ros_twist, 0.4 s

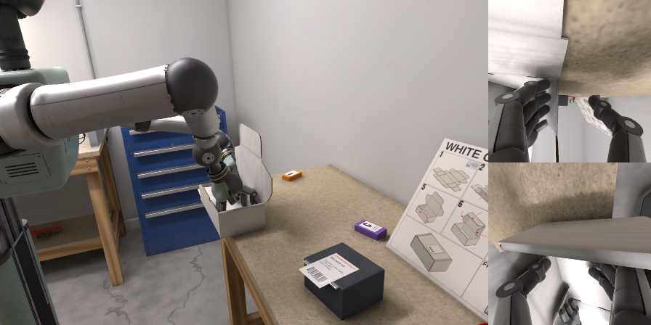R 550 -61 895, 39 10 -92, -92 5 -39, 60, tips 0 -39 145, 23 36 146, 0 39 147, -23 38 147. L 615 92 898, 15 -82 -56, 99 16 4, 59, tips 0 39 145, 23 -38 147, 0 -38 146, -23 -39 146. Base. Camera 315 -933 1367, 26 91 -33, 95 -30 -7

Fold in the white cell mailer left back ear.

right_twist: {linear: {x: 0.001, y: -0.001, z: -0.001}, angular: {x: 0.00, y: 0.00, z: 0.00}}
right_gripper: {position: 0.068}
right_thumb: {thumb_x: 0.000, thumb_y: -0.003, thumb_z: -0.001}
right_index: {index_x: 0.000, index_y: 0.003, index_z: 0.000}
right_middle: {middle_x: 0.000, middle_y: 0.000, middle_z: 0.000}
right_ring: {ring_x: 0.000, ring_y: 0.000, ring_z: 0.000}
left_twist: {linear: {x: -0.032, y: 0.143, z: 0.007}, angular: {x: 0.47, y: 0.05, z: -0.31}}
left_gripper: {position: 0.059}
left_thumb: {thumb_x: 0.000, thumb_y: 0.000, thumb_z: 0.000}
left_index: {index_x: 0.000, index_y: 0.000, index_z: 0.000}
left_middle: {middle_x: 0.000, middle_y: 0.000, middle_z: 0.000}
left_ring: {ring_x: 0.000, ring_y: 0.003, ring_z: 0.002}
cmd_vel: {linear: {x: 0.000, y: 0.000}, angular: {z: 0.000}}
